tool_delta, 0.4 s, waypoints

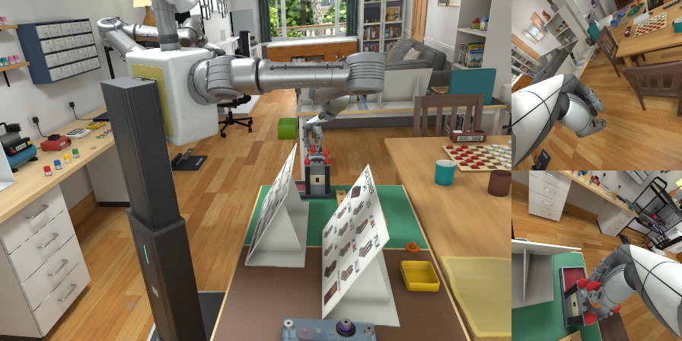R 185 538 1397, 1 100 -2, -67 2 74, 16, tips 16 34 134, 25 66 136, 7 66 135, -11 46 60. L -200 280 1841, 0 100 0, -82 0 -57, 12, tips 16 -37 134, 26 -65 136, 7 -65 135, -11 -44 71. Base. Camera 769, -3 40 91, 100 8 0

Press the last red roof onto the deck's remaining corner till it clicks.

R451575525501499511485t501520494i498490497m500492496r500500500 L499500500500500500501t500500500m500500500r500500500 B500500500
